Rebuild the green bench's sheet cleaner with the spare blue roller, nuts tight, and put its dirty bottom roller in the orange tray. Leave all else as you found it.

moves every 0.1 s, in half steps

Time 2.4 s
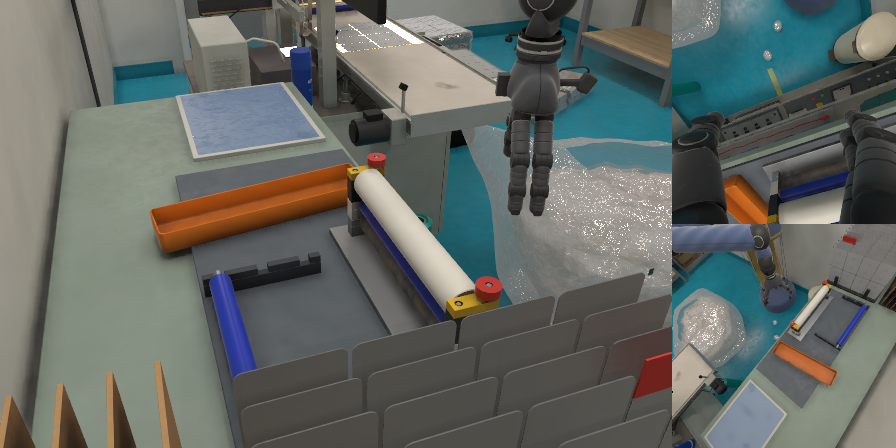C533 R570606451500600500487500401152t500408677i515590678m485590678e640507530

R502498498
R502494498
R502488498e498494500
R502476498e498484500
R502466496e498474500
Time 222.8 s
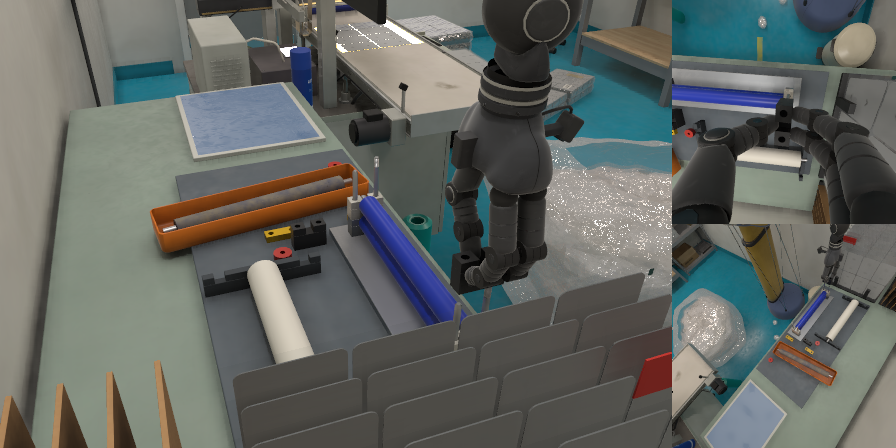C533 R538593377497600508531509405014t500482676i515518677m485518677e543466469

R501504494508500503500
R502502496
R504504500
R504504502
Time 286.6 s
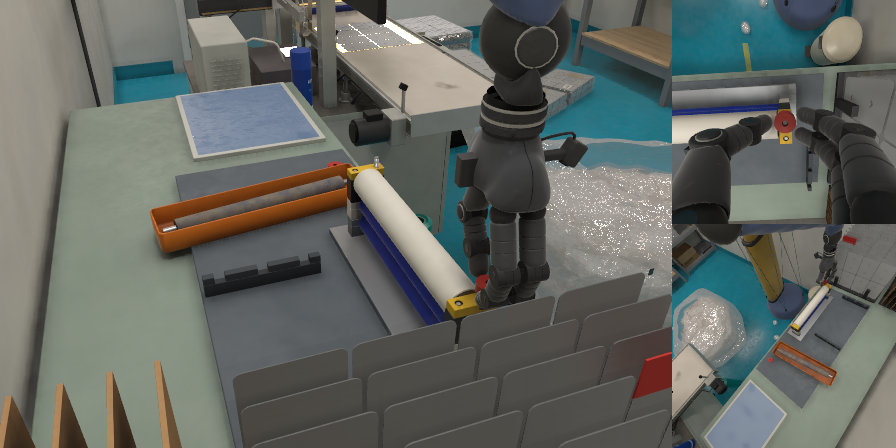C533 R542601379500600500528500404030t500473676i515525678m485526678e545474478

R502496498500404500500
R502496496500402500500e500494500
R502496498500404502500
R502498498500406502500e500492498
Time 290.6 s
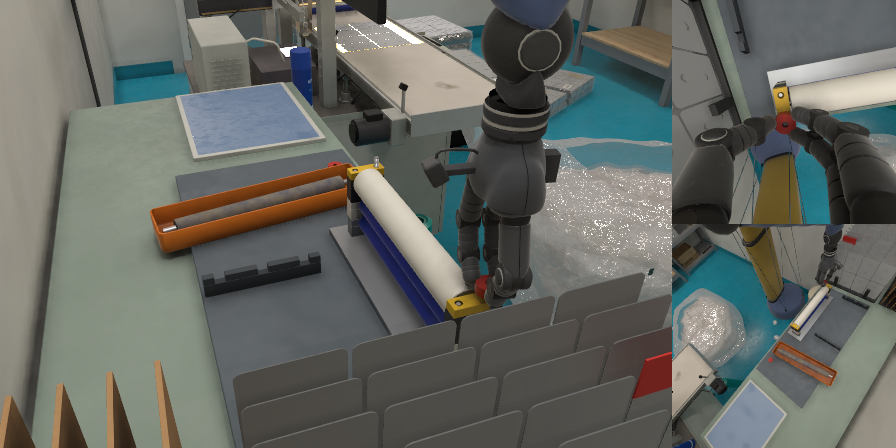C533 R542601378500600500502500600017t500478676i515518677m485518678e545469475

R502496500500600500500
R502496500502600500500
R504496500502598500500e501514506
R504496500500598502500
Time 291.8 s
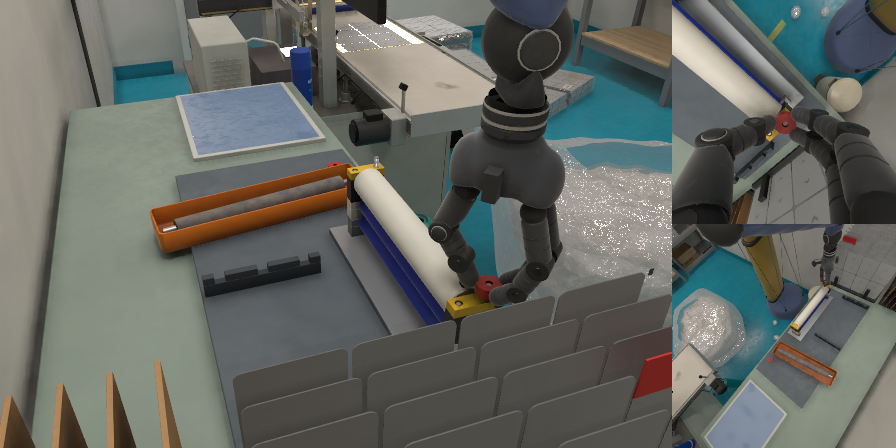C533 R542601379499600500580501440017t500479676i515518677m485518677e545477478

R504498498498600500500
R504498498498598500500
R504496498500600500500e503510506
R504496498500596500500
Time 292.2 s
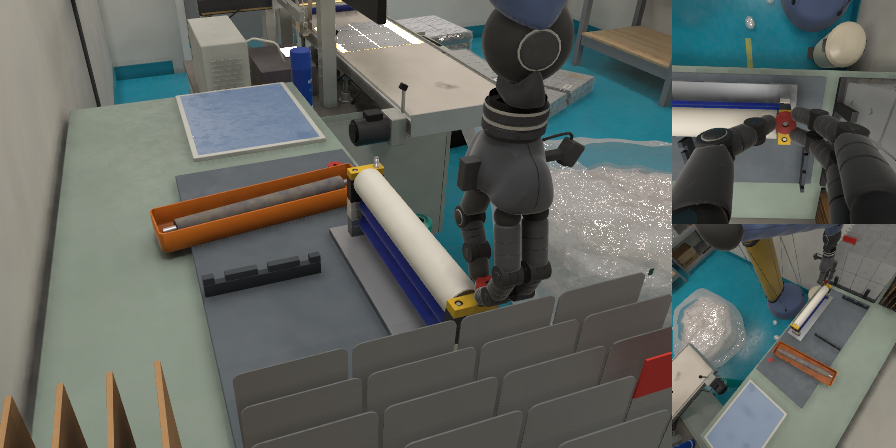C533 R542601379499600500519500402017t500479676i515518677m485518677e546478478

R504496498500596500500
R504496498498596500500
R504496498498594500500
R504496498500596500500e500502504
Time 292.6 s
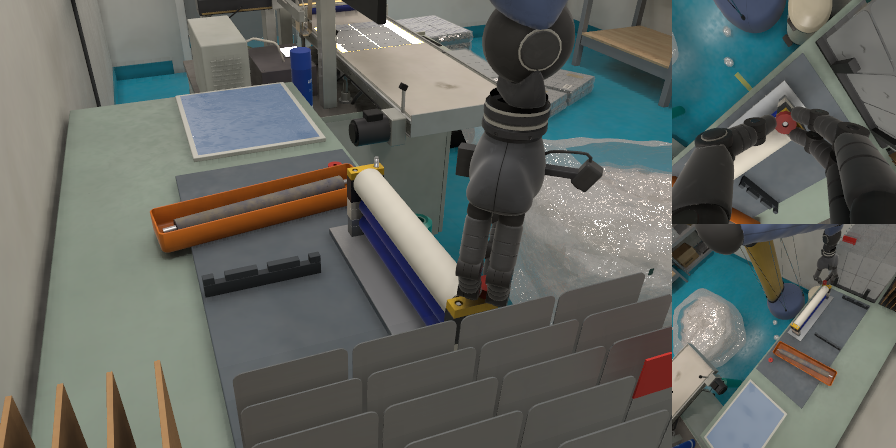C533 R542601379500600500451500413017t500479676i515518677m485518677e546482480

R502496498500596500500
R502496496500592500500
R502496498500580500500e502508504
R502498498500564500500
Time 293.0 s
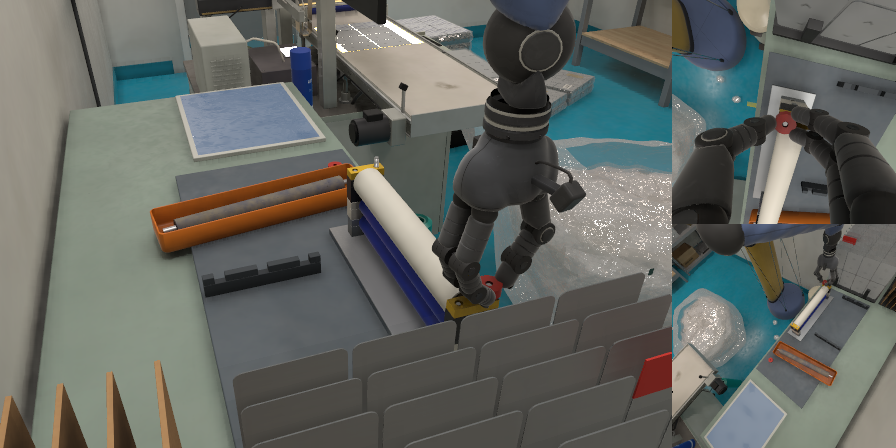C533 R543601379500600500408500461017t500478676i515518677m485518677e546482479

R502496498500536500500
hold
hold
hold
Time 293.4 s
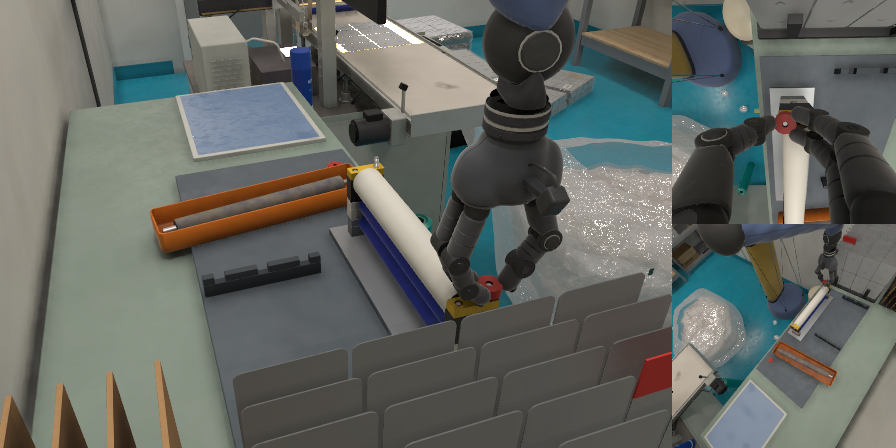C533 R543601379500600500403500477017t500478676i515518677m485518677e546483479

R502496500t500508498i500495499m500495499
R502494500500496502500t500502500i500499500m500499500
R502494500500492500500t500499500i500501500m500501500
R502496500500488500500t500498500i500502500m500502500
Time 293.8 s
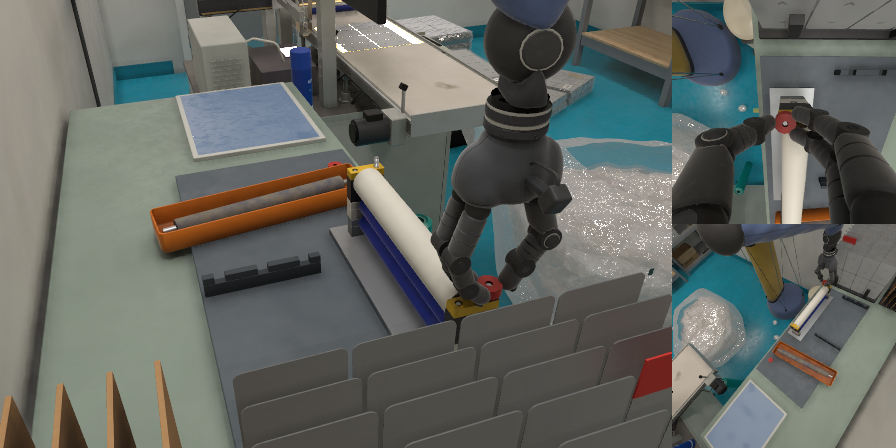C533 R543601379500600500403500475019t500478677i515519678m485519678e546482480

R502496500500472500500t500497499i500503499m500504499
R504496500500452500500t500497500i500504500m500504500e500496502
R502496500500428500500t500497500i500503500
R502498500500412500500i500503500m500503500e500494502
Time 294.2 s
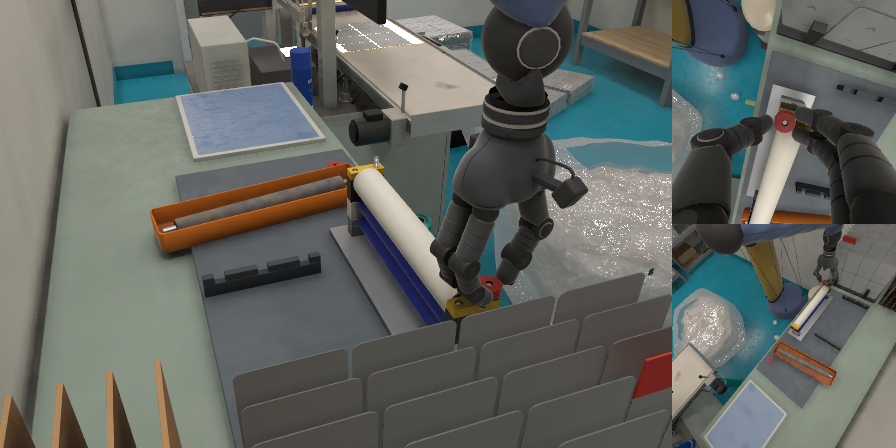C533 R542601379500600500418500443027t500474677i515523677m485523678e546481480

R504498500500404500500m500503501
R504496498500404502500i500502501e500492502
R502498500500404502500
R502498498500404500500m500501500e500488500
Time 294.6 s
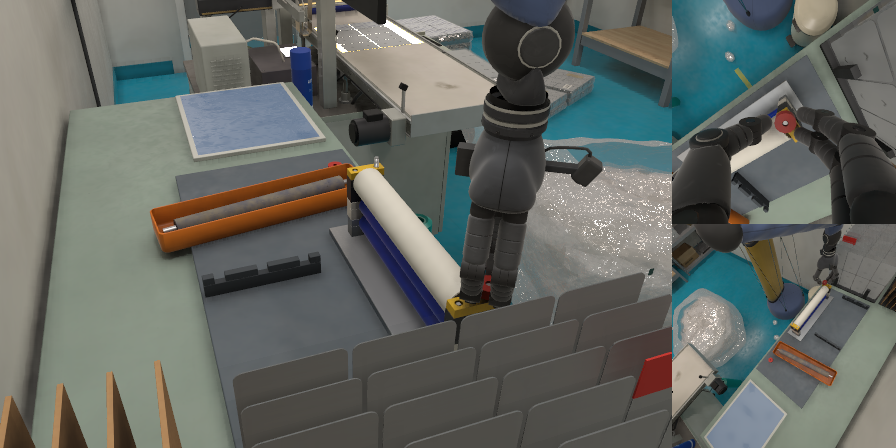C533 R542601379500600500466500406030t500473677i515525678m485525678e546480480

R502498500502402500500
R500494498502402500500
R502496498500404500500e500490498
R502498498500404500500
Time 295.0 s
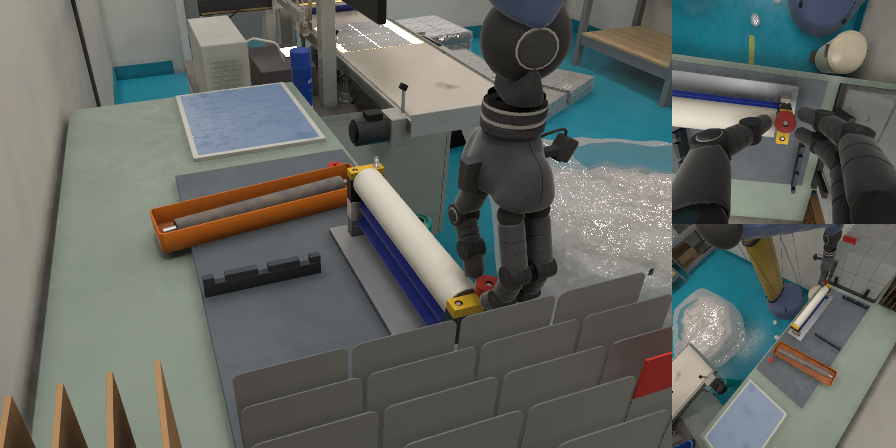C533 R542601379500600500545500411031t500473677i515526678m485526678e546477478

R502496498500404500500
R504498498500404500500
R502498498500404500500e500490500
R502498498500402500500
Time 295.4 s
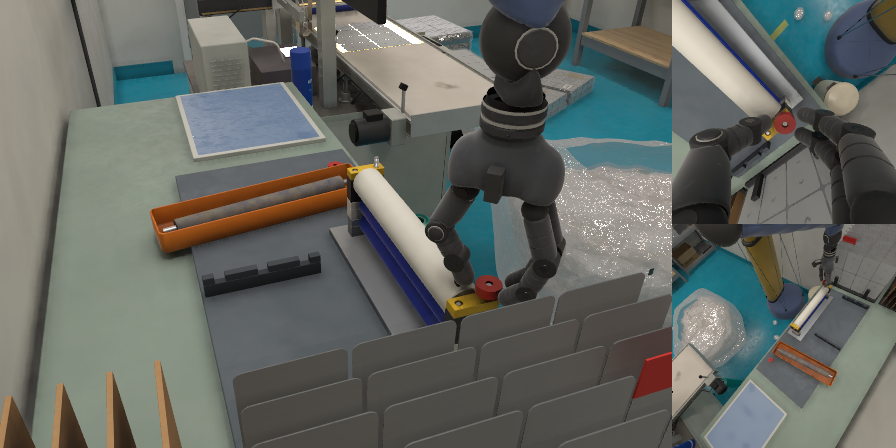C533 R542601379500600500592500461030t500473677i515526678m485526678e545475478

R502496496500402502500
R504498498500404502500e500490498
R504496500500404500500
R502496498500404500500
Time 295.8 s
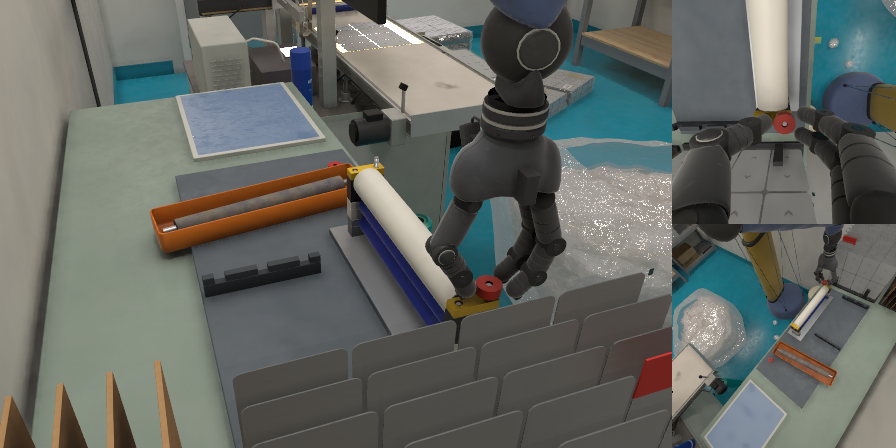C533 R542601378500600500595500532031t500473677i515526678m485526678e545473477

R504498498500404500500
R504496498500402500500e500488498
R504496498500402500500
R502496498500402502500
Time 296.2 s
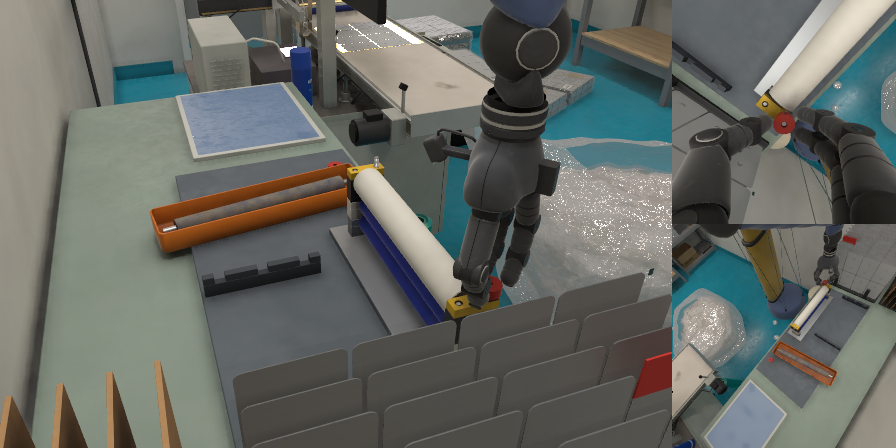C533 R542601378500600500558500582031t500473677i515526678m485526678e545471476

R504498498500404500500
R504496498500404500500e500488498
R504496498500404500500
R504496498502404500500
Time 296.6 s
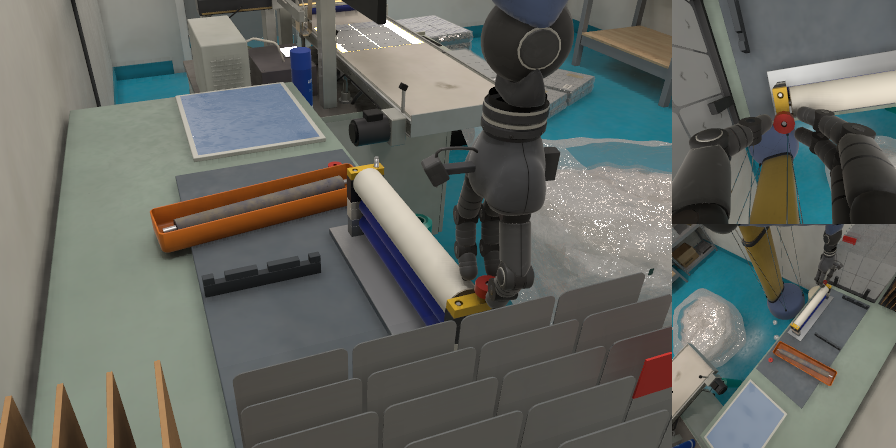C533 R542601378500600500490500600031t500473677i515526678m485526678e545468475

R504498500500402500500e500492496
R504498500500402500500
R504496500500408500500
R504498500500420500500e502492502
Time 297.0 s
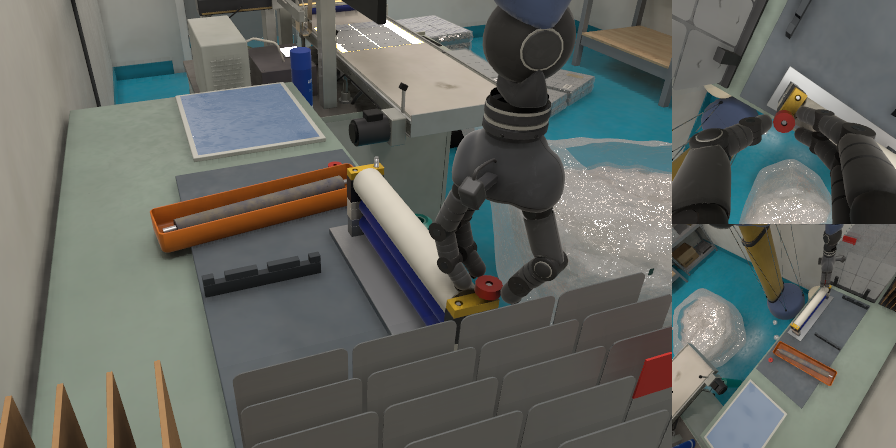C533 R542601378500600500422500562031t500473677i515526678m485526678e544466474

R502498500500438500500
R504496500500468500500
R504496498500490500500
hold
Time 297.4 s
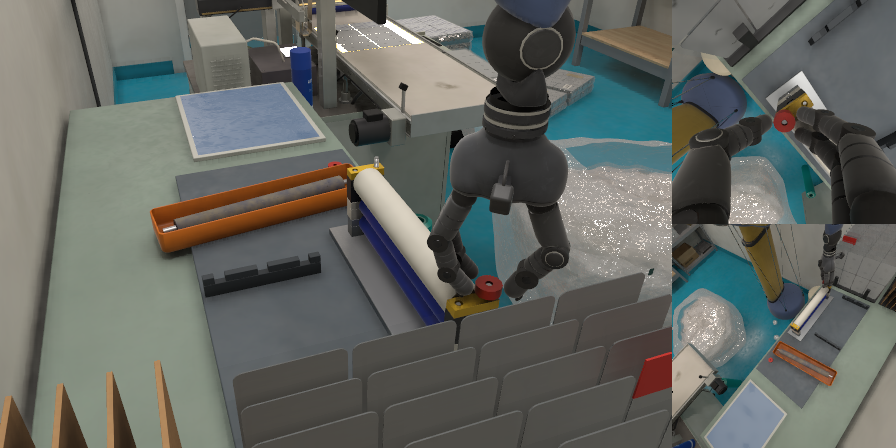C533 R542601379500600500407500538031t500473677i515526678m485526678e544465473

R502498498
Rt500505500i500494500m500494500
R502496496500504500500
R502496496500506500500t500505500i500494500m500494500
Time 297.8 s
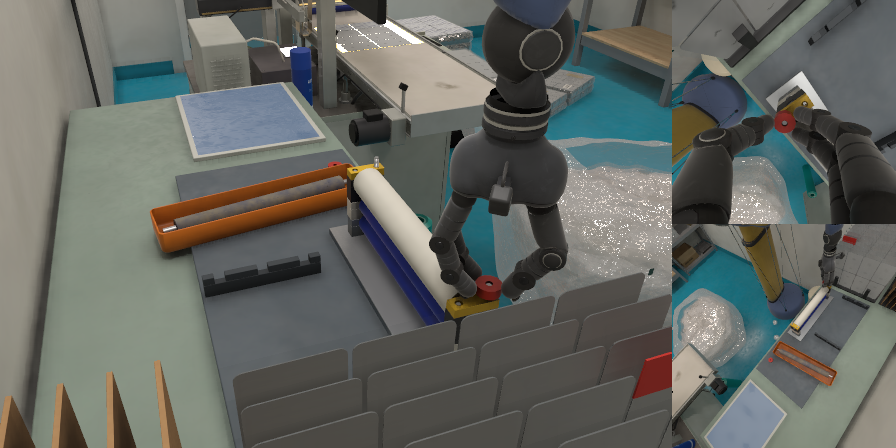C533 R542601378500600500408500539022t500476677i515521678m485521678e544465473

R502496496500506502500t500501500i500498500m500498500
R502496498500508502500t500504499i500498499m500498499
R502496498500512500500t500508497i500495498m500495498
R502496498500522500500t500512495i500492497m500492497
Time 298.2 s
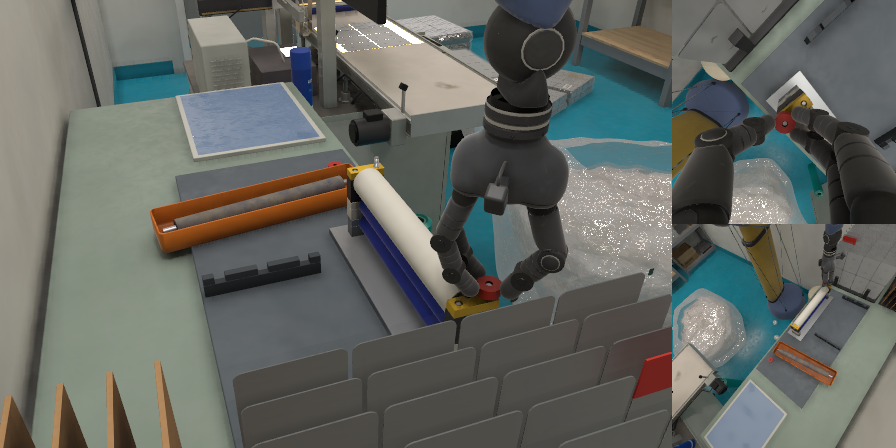C533 R542601378500600500411500545019t500477677i515519678m485519678e544465473

R502496498500542500500
R502496498500562500500t500512496i500492498m500492498e501508508
R502496498500582500500
R502496498500594500500
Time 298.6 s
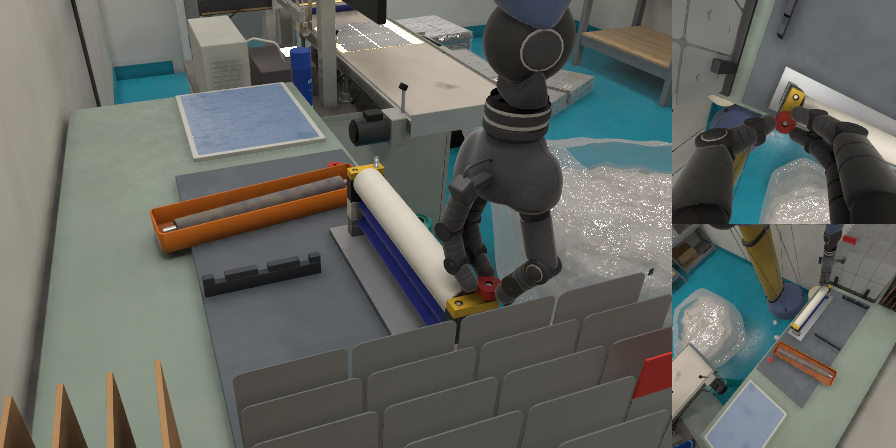C533 R542601378500600500437500578017t500478676i515518678m485518678e544467473

R502496500500598500500m500492497e503514510
R502496500500600502500
R502498498500600502500e501512506
R502498500500600500500
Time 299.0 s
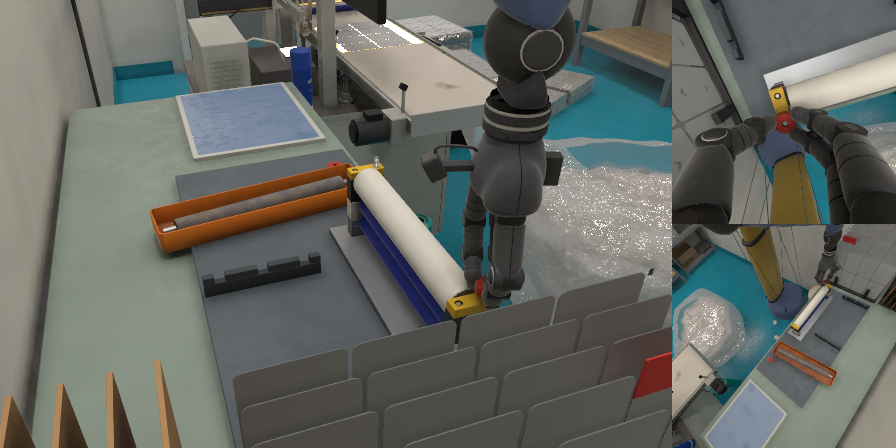C533 R542601378499600500506500600017t500478676i515518678m485518678e544469475

R502496500500598500500
R502496498500598500500e503514510
R502498500500598500500
R502496500500600500500e503514508
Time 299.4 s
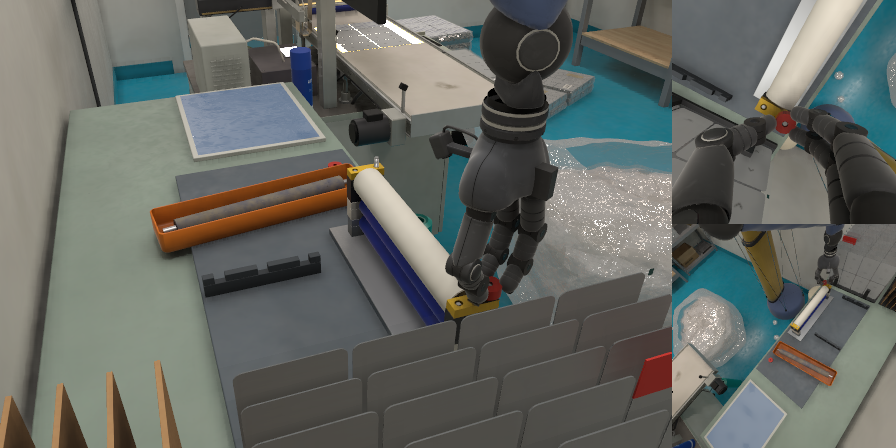C533 R542601378500600500577500564017t500478677i515518678m485518678e545472476

R502496500500600500500
R504498498500600502500e503512510
R504496498500598502500
R504496498500600500500e503512510
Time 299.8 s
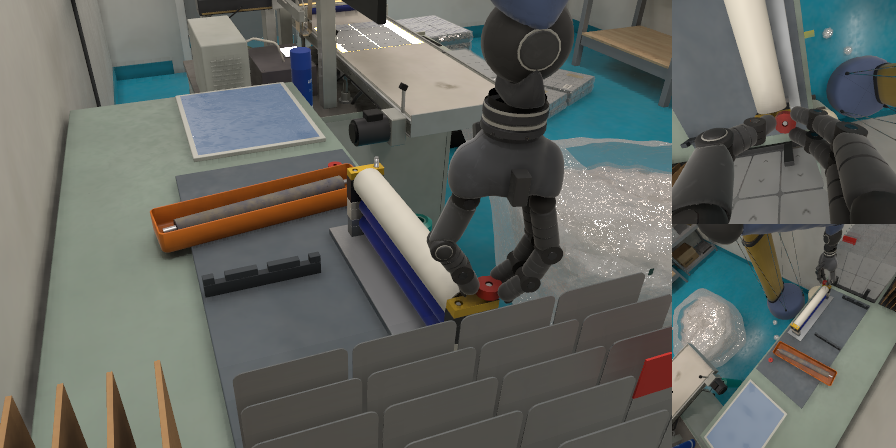C533 R542601378499600500600501505017t500478677i515518678m485518677e545475477

R502498498500600500500
R504498500500600500500e503510510
R504498498500598500500
R504498498500598500500
